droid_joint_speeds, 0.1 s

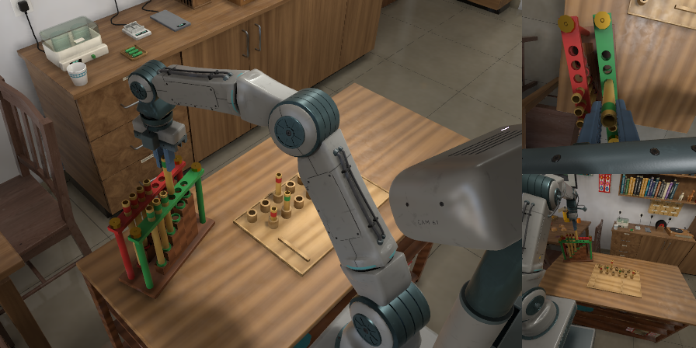R joints 9 34 21 71 -12 77 -93, 646 36 334, 0 0 -100, -97 -25 0, 17. Torso joints 596. Base. Camera -96 516 1119, 49 -53 -69, -74 -68 0

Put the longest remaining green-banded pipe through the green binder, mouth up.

[0.00, 0.01, 0.00, 0.01, 0.00, -0.01, 0.00, 0.90, 0.000, 0.000, 0.000, 0.00]
